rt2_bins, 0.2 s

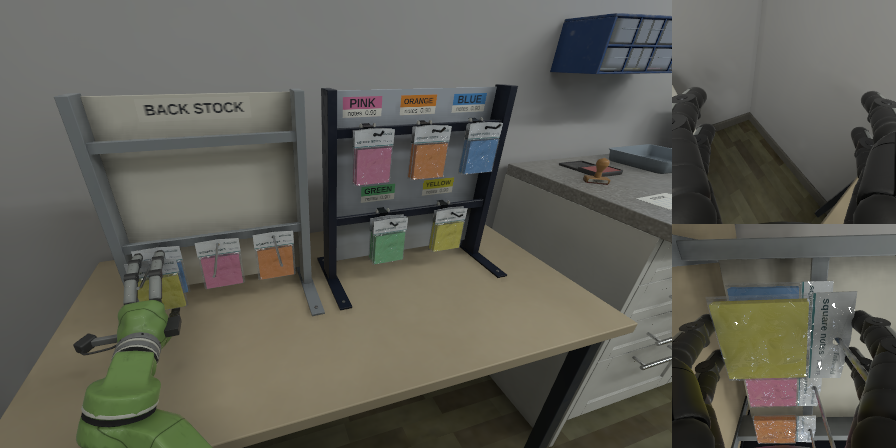R 643 290 121, 98 21 0, 0 0 100, 113, tips 18 -65 148, 18 64 148, -18 64 148, -18 -64 148. L 325 587 370, 52 83 -20, 85 -48 21, 126, tips 18 74 147, 18 -74 147, -18 -74 147, -18 74 147. Base. Head -5 27. Camera 124 -5 509, 89 -8 -46, -9 -100 0

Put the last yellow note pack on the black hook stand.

0 103 123 130 128 128 128 58 128 128 128 128 128 128 128 128 128 128 128 128 128 128 128 128 128 128 0 128 128 128 128 128 128 128 128 128 128 128 128 128 128 128 128 128
